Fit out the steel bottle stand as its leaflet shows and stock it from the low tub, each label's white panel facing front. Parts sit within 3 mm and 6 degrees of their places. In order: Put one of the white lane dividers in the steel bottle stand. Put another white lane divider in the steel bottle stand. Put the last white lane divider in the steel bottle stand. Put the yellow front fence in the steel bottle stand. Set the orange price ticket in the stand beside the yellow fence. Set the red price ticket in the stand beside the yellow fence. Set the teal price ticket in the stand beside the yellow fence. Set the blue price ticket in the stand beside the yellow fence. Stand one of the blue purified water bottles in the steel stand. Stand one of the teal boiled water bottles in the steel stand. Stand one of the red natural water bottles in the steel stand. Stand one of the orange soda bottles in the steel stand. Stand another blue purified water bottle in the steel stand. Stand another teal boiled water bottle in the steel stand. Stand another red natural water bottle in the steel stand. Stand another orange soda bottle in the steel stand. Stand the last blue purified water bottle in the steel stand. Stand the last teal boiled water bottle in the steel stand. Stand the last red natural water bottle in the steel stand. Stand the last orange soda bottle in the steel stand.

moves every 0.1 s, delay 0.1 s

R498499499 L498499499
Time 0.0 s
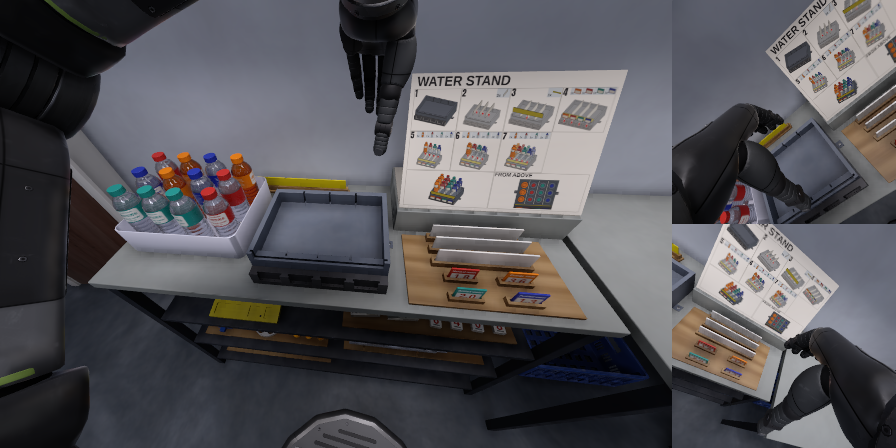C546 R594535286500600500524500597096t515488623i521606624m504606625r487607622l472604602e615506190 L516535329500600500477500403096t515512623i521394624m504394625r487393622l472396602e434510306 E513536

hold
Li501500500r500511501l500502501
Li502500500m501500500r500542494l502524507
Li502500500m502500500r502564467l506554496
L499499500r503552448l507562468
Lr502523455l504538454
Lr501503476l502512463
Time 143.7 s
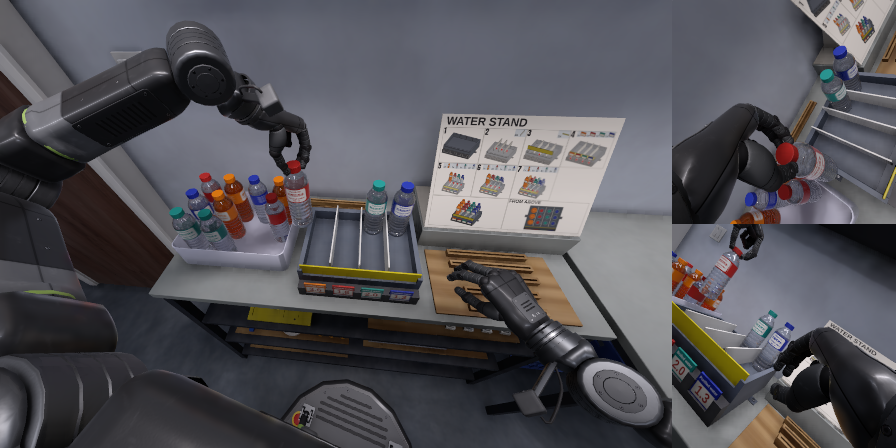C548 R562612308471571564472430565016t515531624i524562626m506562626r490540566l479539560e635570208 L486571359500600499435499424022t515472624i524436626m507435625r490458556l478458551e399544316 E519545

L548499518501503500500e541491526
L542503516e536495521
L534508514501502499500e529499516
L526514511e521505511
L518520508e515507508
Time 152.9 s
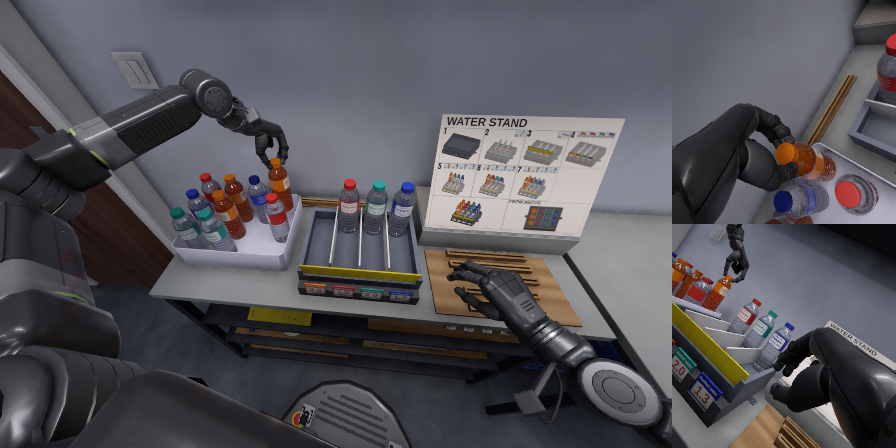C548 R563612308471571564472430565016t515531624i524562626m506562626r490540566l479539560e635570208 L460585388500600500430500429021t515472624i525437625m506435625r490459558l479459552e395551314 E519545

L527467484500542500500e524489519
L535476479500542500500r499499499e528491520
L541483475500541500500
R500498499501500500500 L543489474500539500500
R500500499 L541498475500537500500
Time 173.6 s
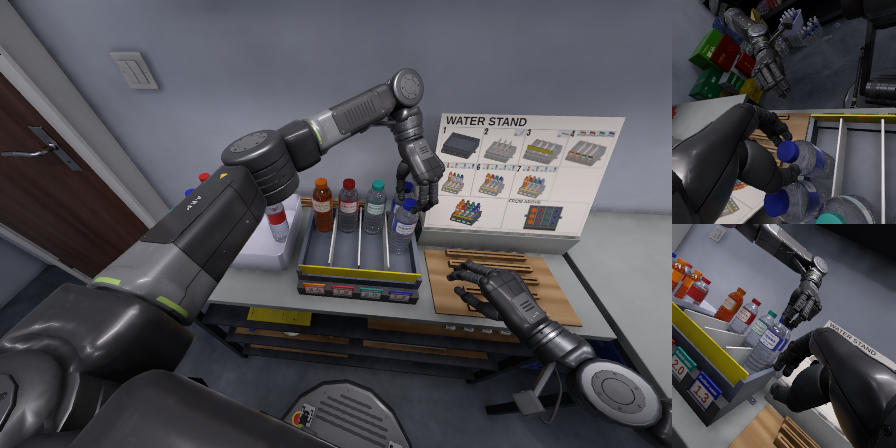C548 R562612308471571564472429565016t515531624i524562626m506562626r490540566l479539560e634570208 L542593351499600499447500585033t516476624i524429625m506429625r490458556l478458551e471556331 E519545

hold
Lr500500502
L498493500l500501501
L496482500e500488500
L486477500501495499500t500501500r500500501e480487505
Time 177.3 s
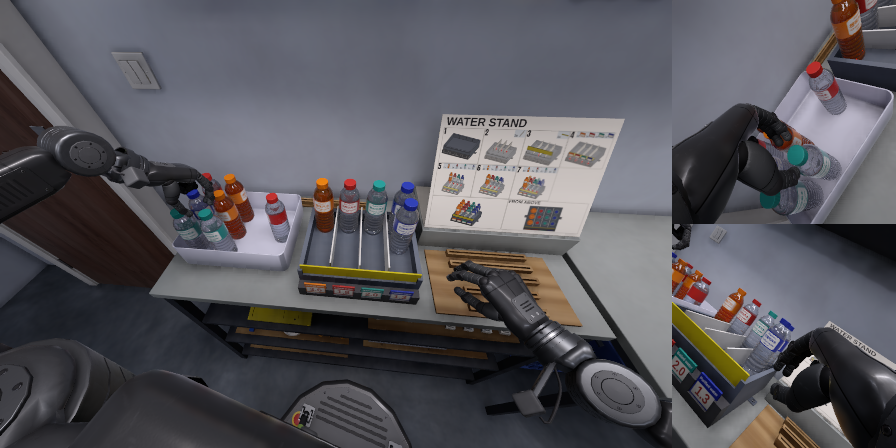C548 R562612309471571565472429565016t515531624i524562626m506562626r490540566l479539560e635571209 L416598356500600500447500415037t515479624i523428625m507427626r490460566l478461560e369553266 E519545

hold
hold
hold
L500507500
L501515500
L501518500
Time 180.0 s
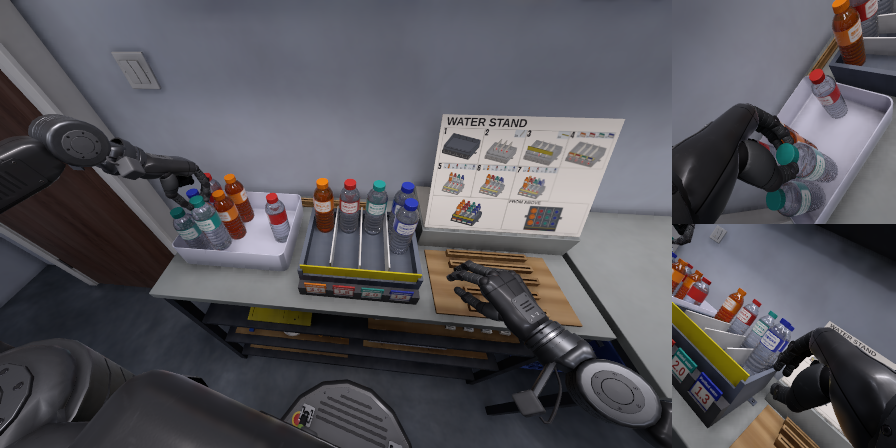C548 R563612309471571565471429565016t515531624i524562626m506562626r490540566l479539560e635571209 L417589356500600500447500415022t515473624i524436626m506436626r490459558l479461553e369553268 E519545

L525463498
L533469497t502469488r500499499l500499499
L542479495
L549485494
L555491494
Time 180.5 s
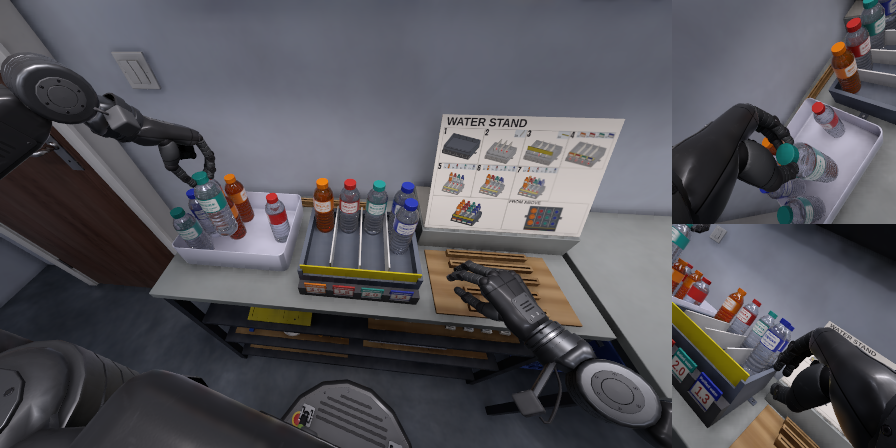C548 R563612309471571565472429565016t515531624i524562626m506562626r490540566l479539560e635571209 L435574353500600500447500415022t515473624i524436626m506436626r490458556l478459551e372553280 E519545

L558494495
L559495496e521499544
L559495497e526496545
L559496498500501500500e530495545
L560497499e536495546
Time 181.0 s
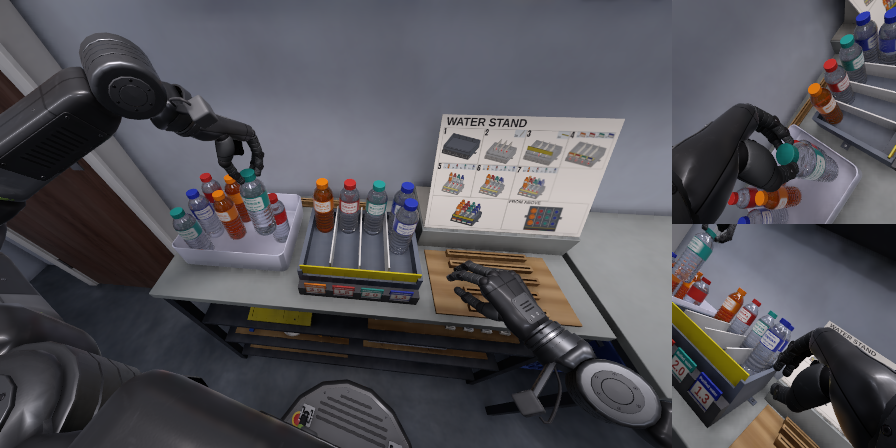C548 R562612309471571565472429565016t515531624i524562626m506562626r490540566l479539560e635571209 L461572351500600500447500415022t515473624i524436626m506436626r490458556l478459551e384553301 E519545

L559496500
L558496500
L559497499
L558497500
L558496500e552491530
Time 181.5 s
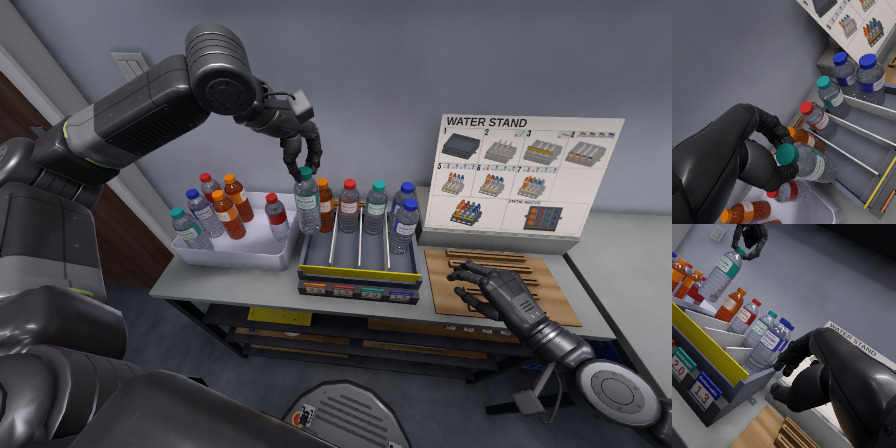C548 R562612309471571564472429565016t515531624i524562626m506562626r490540566l479539560e635571208 L493571351500600500446500416022t515473624i524436626m506436626r490458556l478459551e406550322 E519545

L558496500e551489525
L553499499
L547502500
L538509500
L530513500
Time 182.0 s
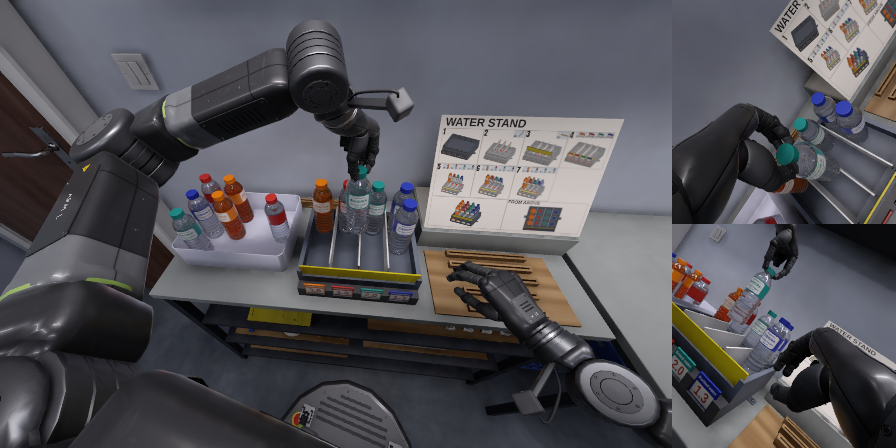C548 R562612309471571564472429565016t515531624i524562626m506562626r490540566l479539560e634571209 L519573352499600500446499416022t515473624i524436626m506436626r490458556l478459551e429548331 E519545

L520520500
L513524501
L505527501
L501525501
L498522501
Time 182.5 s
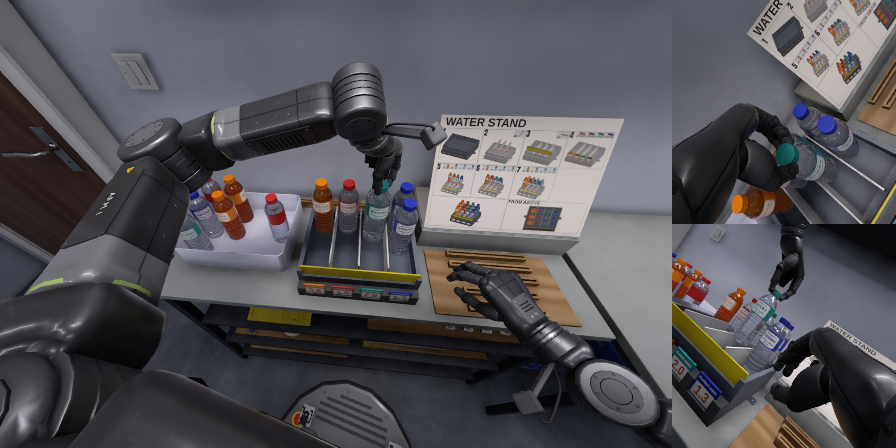C548 R562612309471571564472429565016t515531624i524562626m506562626r490540566l479539560e634571208 L526586352500600500446500416022t515473624i524436626m506436626r490458556l478459551e434554333 E519545

L499517500e497507500
L499510500t501469488r499499500l500499500e498503500
L499505500e499502500
Le500501500
hold
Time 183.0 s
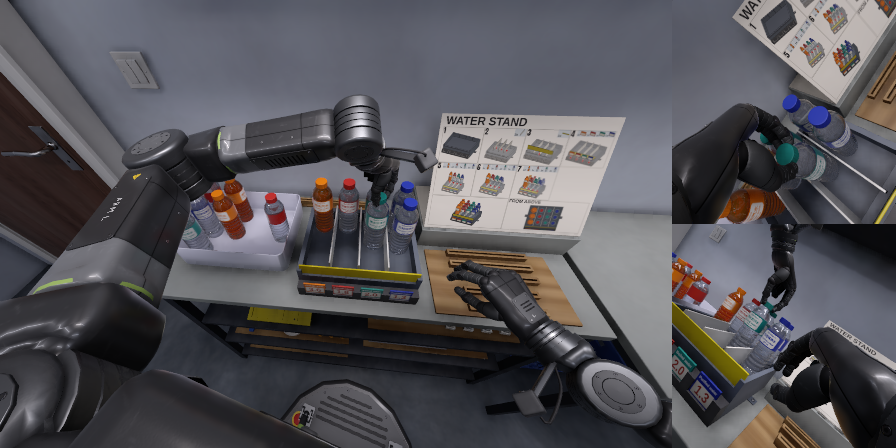C548 R562612308471571564472429565016t515531624i524562626m506562626r490540566l479539560e634570208 L526591352500600500446500416022t514473624i524437625m506435626r490457556l478458551e434556332 E519545

hold
hold
hold
hold
L498498499
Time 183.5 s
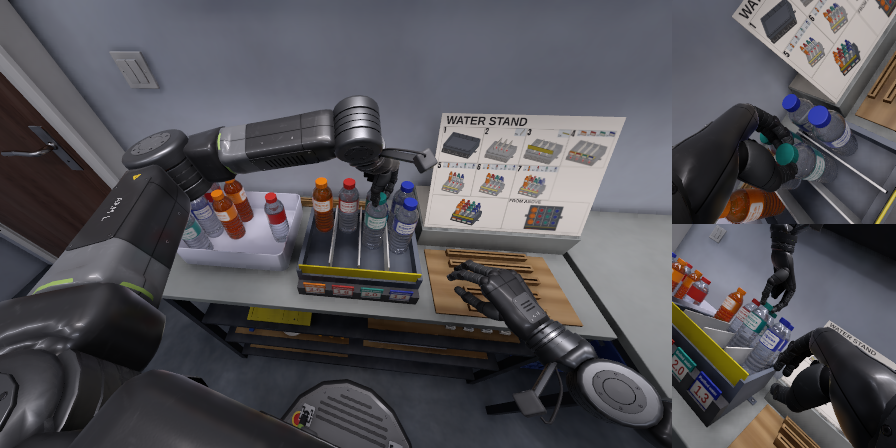C548 R562612308471571564472429565016t515531624i524562626m506562626r490540566l479539560e635570208 L526591352500600500446500416022t514473624i524437625m506435626r490457556l478458551e434556332 E519545

L497498498
L497498498
hold
hold
L499499499500501500500
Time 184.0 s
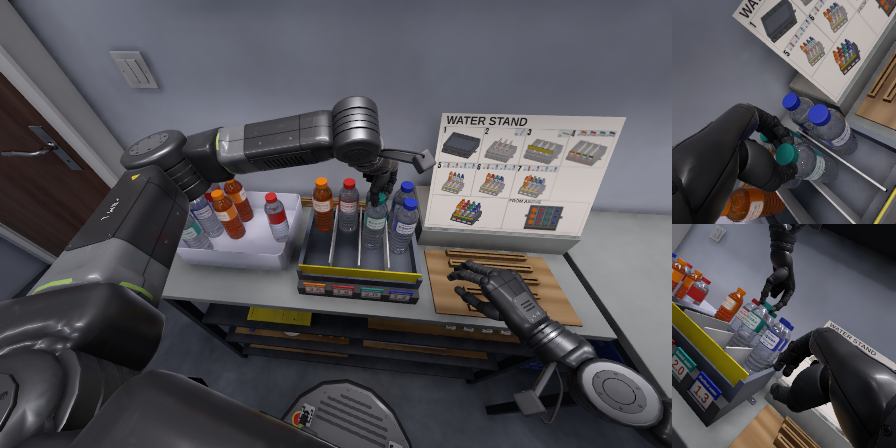C548 R562612308471571564472429565016t515531624i524562626m506562626r490540566l479539560e635570208 L525591352500600500446500416022t514473624i524437625m506435626r490457556l478458551e433556332 E519545

L500500499500502500500
L500500499500503500500
L500500499500503500500
L500500499
L499501499
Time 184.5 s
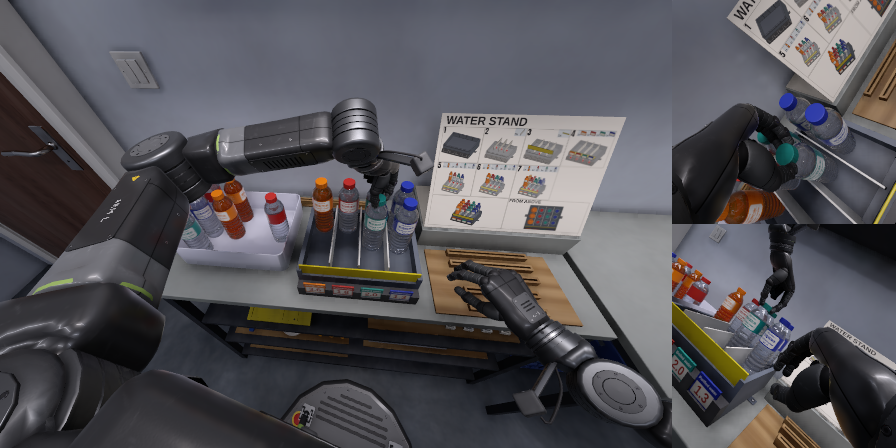C548 R562612308471571564472429565016t515531624i524562626m506562626r490540566l479539560e635570208 L526592352500600500443500418022t514473624i524437625m506435626r490457556l478458551e433557332 E519545

L499501499
L498502499t502476492i498512496m500512495
L498501498t501492498i499504499m500504499
Lt500501500i500499500m500499500
L498499498t500501500m500499500
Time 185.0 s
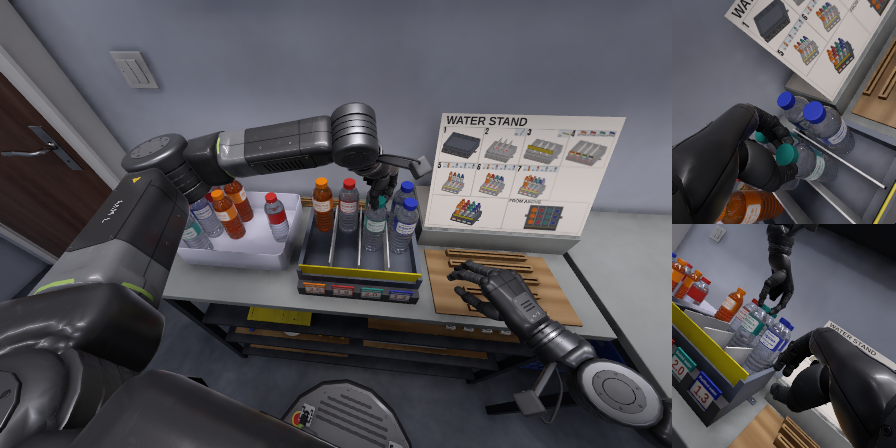C548 R562612308471571564472429565016t515531624i524562626m506562626r490540566l479539560e635570208 L525593352500600500443500418024t514474624i523436626m506434626r490457556l478458551e433558332 E519545

Lt500501500i500498500m500498500
Lt500501500i500498500m500498500
Lt500504500i500494500m500495500r500501501l500501501
Lt501503500m500495499r500500503l500500503
Lt501502500m500497499r500502506l500501504
Lt501500500i500499500m501500500r500501504l501503504
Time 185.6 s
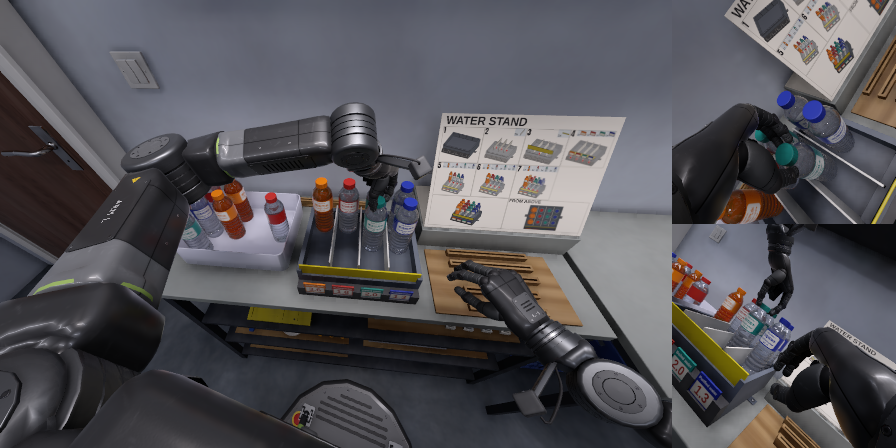C548 R562612308471571564472429565016t515531624i524562626m506562626r490540566l479539560e635570208 L525593351500600500443500418035t514478624i524429626m506428625r490458559l478459554e432558332 E519545

Lt501499500r501503504l501502505
Lm500501500r500502503
Lr500501503
Ll501500502
Lr500500502
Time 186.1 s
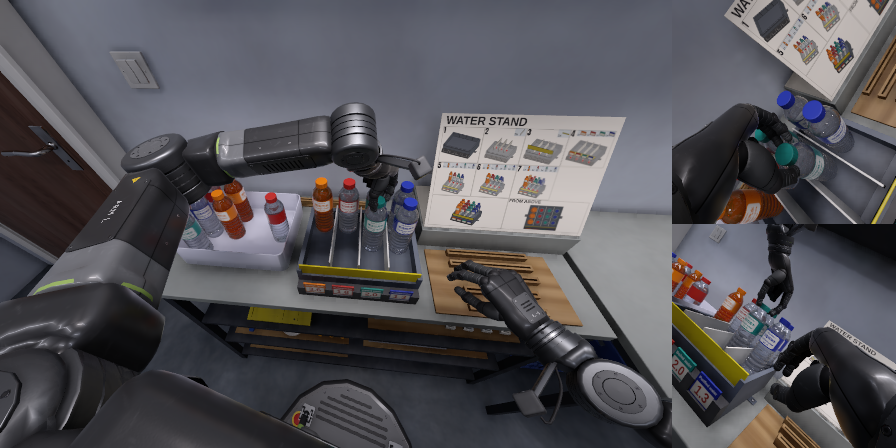C548 R562612308471571564472429565016t515531624i524562626m506562626r490540566l479539560e635570208 L525593351500600500443500418033t515477624i524429626m506429625r490460565l479461560e432558332 E519545

Lr500499502
L499494499
L498483500500501500500
L489477502500502500500
L473478506500504500500
L458486510500505500500t500501500m500499500e459495488
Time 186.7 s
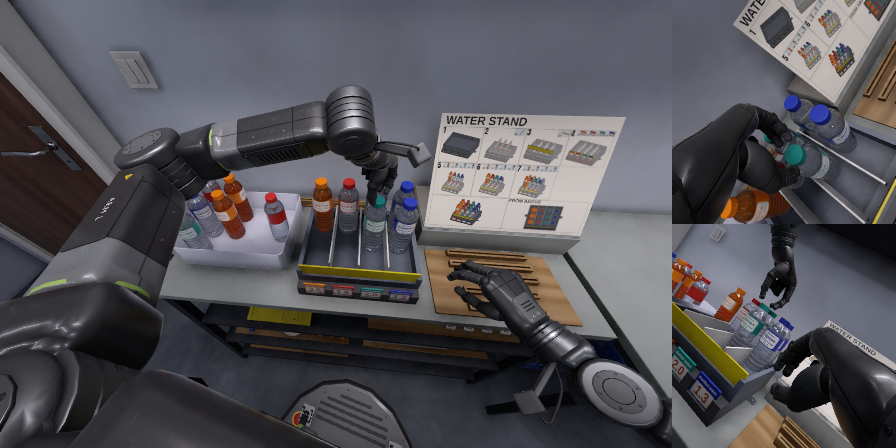C548 R562612308471571565472429565016t515531624i524562626m506562626r490540566l479539560e634570208 L521586352499600500441499420033t515477624i524429626m506429625r490460566l479461560e428555331 E519545

L449493513500506500500e451499483
L445497514500507500500e450501479
L445500514500507500500
L446500514500507500500i500499500
L447502514500507500500
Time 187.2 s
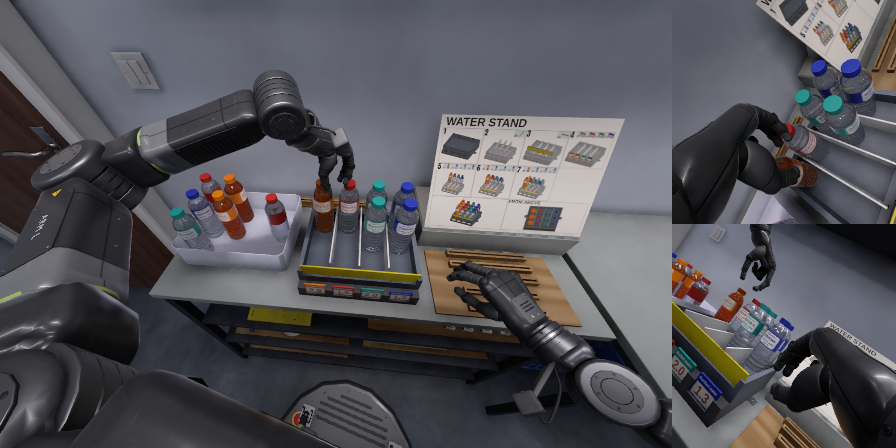C548 R562612309471571564472429565016t515531624i524562626m506562626r490540566l479539560e635571208 L495585360500600500432500427035t515478624i524429626m506428625r490460566l479461560e405556321 E519545

L447504514500506500500
L447509514500506500500
L450513513500506500500t500501500m500499500
L455517512500506500500
L460518510500506500500
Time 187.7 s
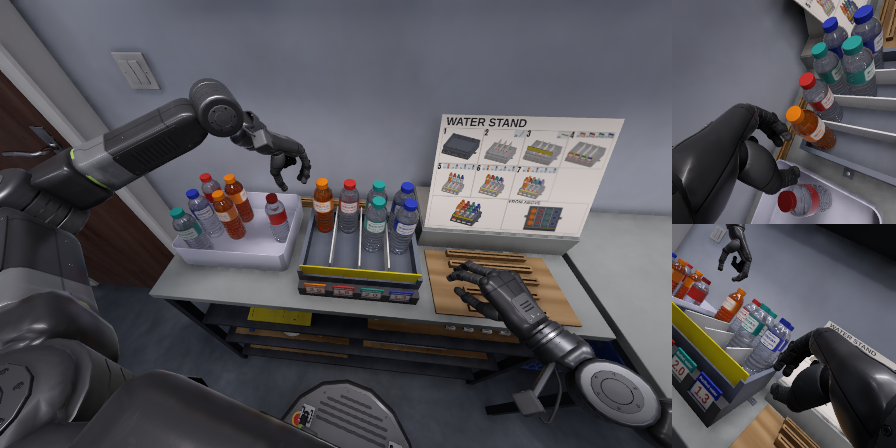C548 R562612309471571564472429565016t515531624i524562626m506562626r490540566l479539560e635571209 L470591367500600500424500435036t515479624i524428626m506428625r490460566l479461560e389559308 E519545

L466518509500505500500
L473515507500504500500i500499500
L478512506
L485508504
L493504502
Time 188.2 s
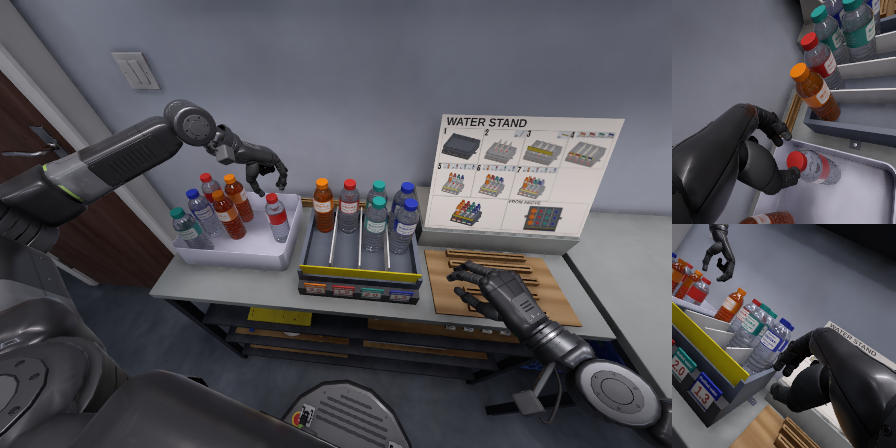C548 R562612309471571564472429565016t515531624i524562626m506562626r490540566l479539560e635571209 L456598370500600500420500439037t515479624i524427626m506427625r490460566l479461560e384560301 E519545

hold
hold
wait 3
L502499500
hold
hold
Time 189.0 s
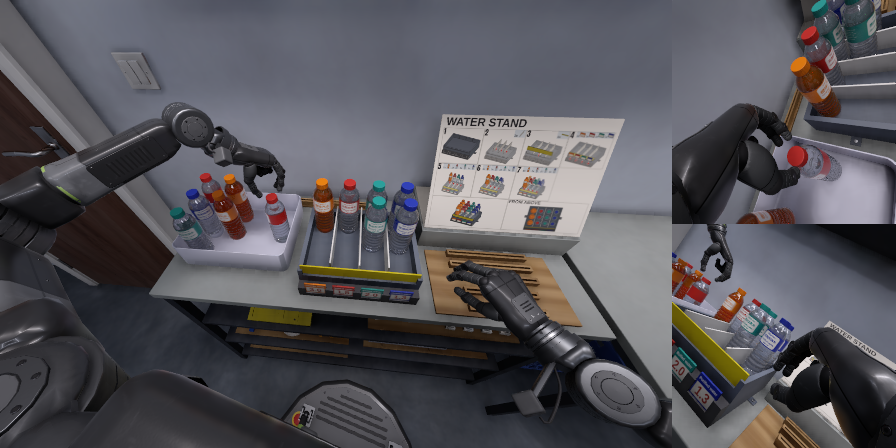C548 R562612309471571565472429565016t515531624i524562626m506562626r490540566l479539560e635571209 L456598371500600500421500439037t515479624i524427626m506427625r490460566l479461560e384560301 E519545

hold
L500507499
L500515499
L500518499
L500515499t500497500i500504500m500503500
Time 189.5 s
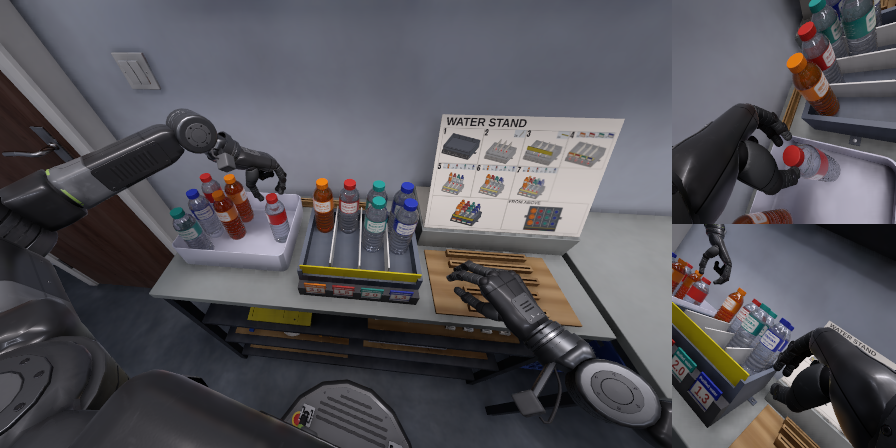C548 R562612309471571564472429565016t515531624i524562626m506562626r490540566l479539560e635571209 L456604370500600500421500439037t515479624i524427626m506427625r490460566l479461560e383561301 E519545

L500508499t500492500i500510500m500509500
Lt500488500i500513500m500512500
Lt500490500i500507500m500507500
Lt501495499i499504499m500502499
Lt502483494i498508496m500507496r500500497l500500498
Lt503472489i498514494m500513493l500500497
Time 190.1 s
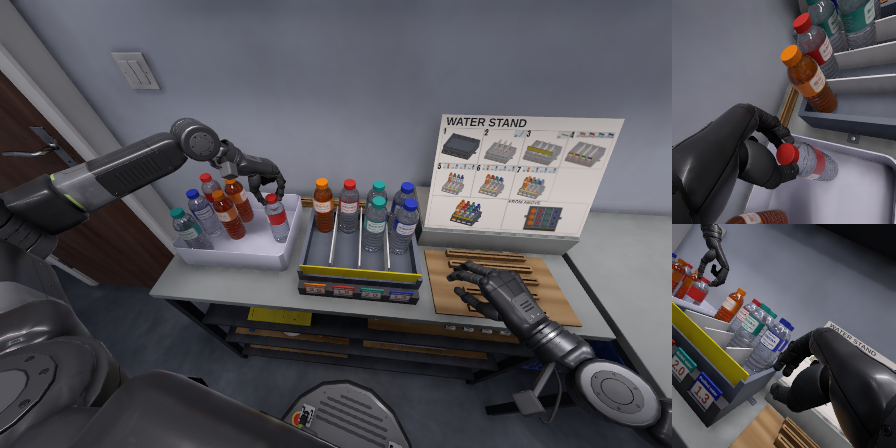C548 R562612309471571565472429565016t515531624i524562626m506562626r490540566l479539560e635571209 L456605370500600500421500439024t515473625i524435626m506434626r490460566l479461559e383561301 E519545

Lt503470488i498516494m500515493r500500497l501500497
Lt503469488i497517494m499515493r500500497l501499497
L501495500500499500500r500500497
L501490500500497500500r500500497l500500498
L501482500500493500500m500515494r500500497l500500498
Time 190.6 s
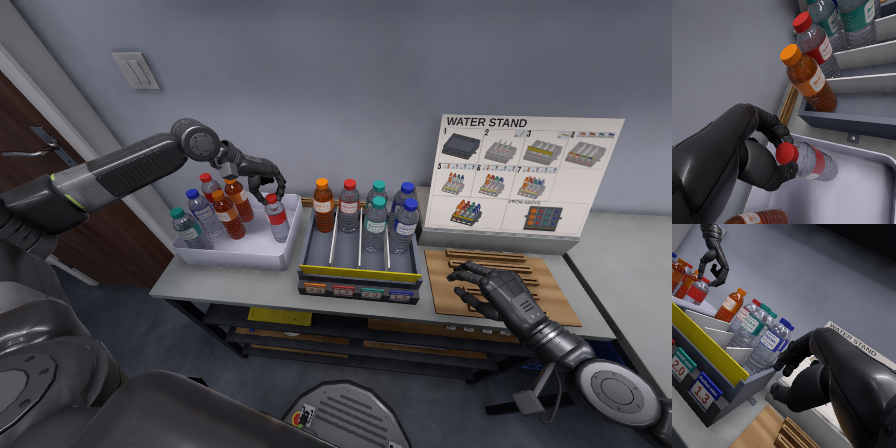C548 R562612309471571564472429565016t515531624i524562626m506562626r490540566l479539560e635571208 L456605370500600500421500438022t515472624i523435625m505435625r490460561l479460555e383561301 E519545

L500474499500489500500e499490500
L501464499500486500500r500499497l500499498
L502457498501482500500
L507454495500479500500
L511456491500476500500r500499499l500499498
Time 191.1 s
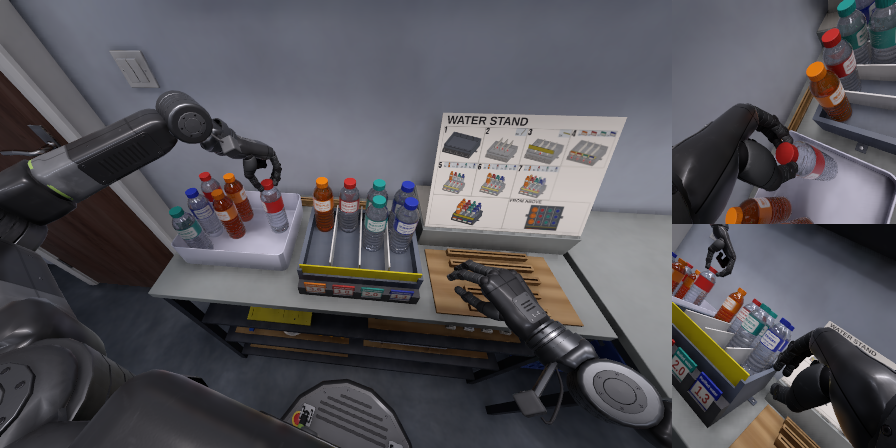C548 R562611308471571565471429565016t515531624i524562626m506562626r490540566l479539560e635570208 L457587369500600500441500419022t515472624i523435625m506435625r490459557l479459552e384556301 E519545

L519461487500475501500
L525468482500475501500
L533475478500475500500i498517495r499499499
L540482474500474500500
L545489472500474500500
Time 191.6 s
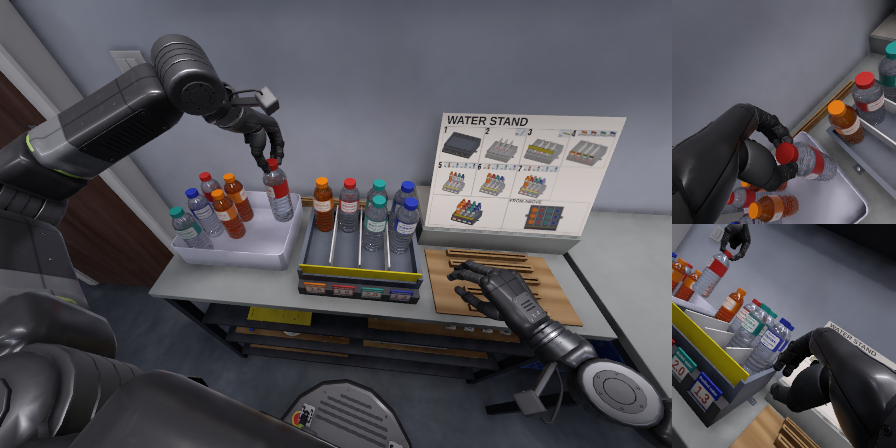C548 R562612308471571564472429565016t515531624i524562626m506562626r490540566l479539560e635570208 L470572360500600500481500402022t515472624i524435626m506435625r490458556l478458551e394551313 E519545

L549492472499474500500e553478537
Re500499500 L551494478499475500500e559466532
L551495484499475501500e561458525
L546499492500477501500e561461517
L541502497500479500500e554467510
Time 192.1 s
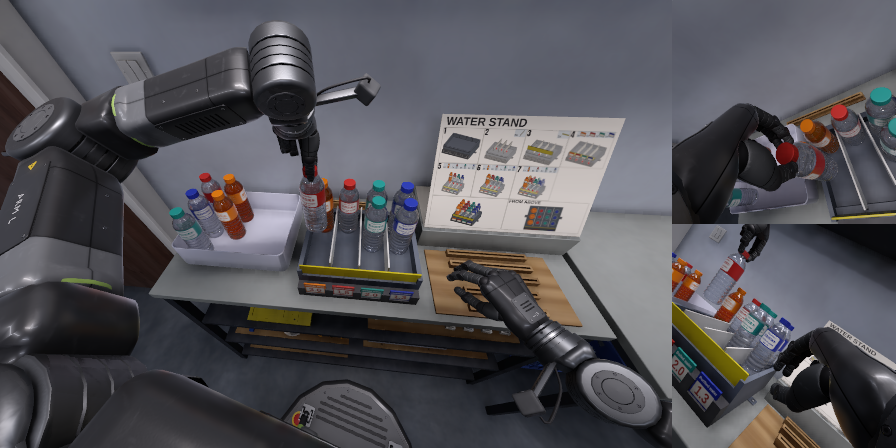C548 R562612309471571565472429565016t515531624i524562626m506562626r490540566l479539560e635571208 L494571351499600500524500403022t515472624i524435626m506435625r490458556l478458551e422536327 E519545

L534509502500482500500e545474505
L526514505500486500500e536479501
L517520507500491500500e526484499
L510524506500494499500e517488498
L504526504e509497500
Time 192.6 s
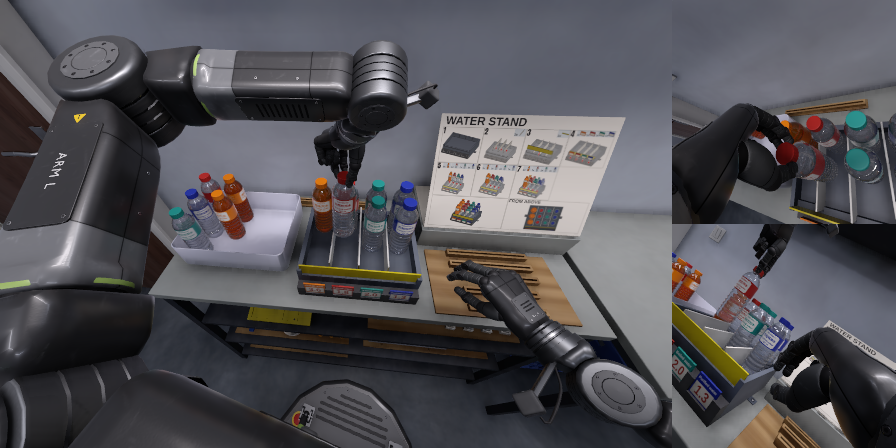C548 R562612308471571564472429565016t515531624i524562626m506562626r490540566l479539560e634570208 L506578353499600500544500410022t515472624i524435626m506435625r490458556l478458551e439526328 E519545

L500525502e504504502
L499521501
L499516500
L499511500
L498506499
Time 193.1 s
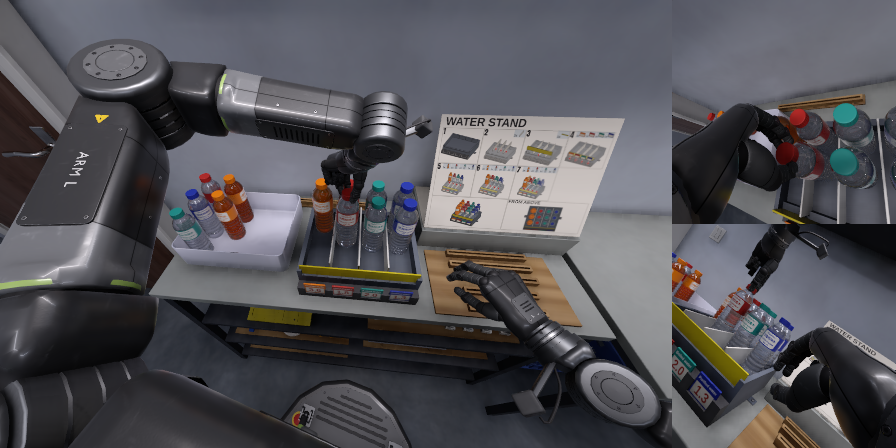C548 R562612309471571564472429565016t515531624i524562626m506562626r490540566l479539560e635571208 L507591354500600500546500411022t515472624i524435626m506435625r490458556l478458551e441530329 E519545

hold
L499499499
hold
hold
hold
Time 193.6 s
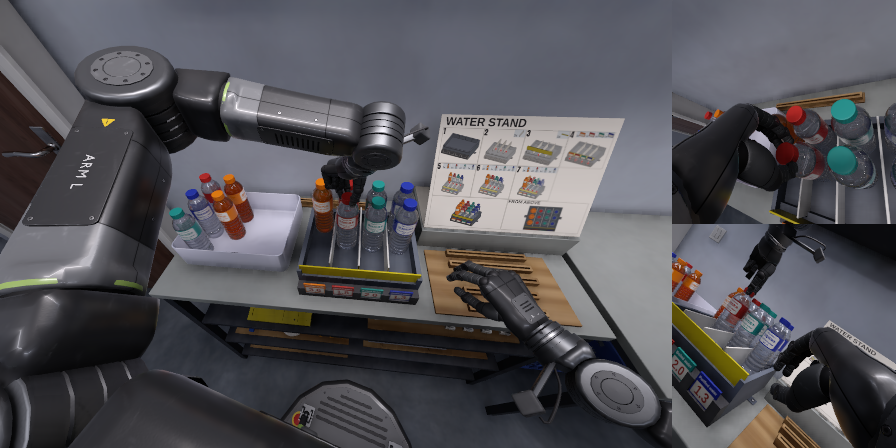C548 R562612309471571564472429565016t515531624i524562626m506562626r490540566l479539560e635571208 L507592354500600500545500411022t515472624i524435626m506435625r490458556l478458551e441530330 E519545

hold
L497498499
hold
hold
hold
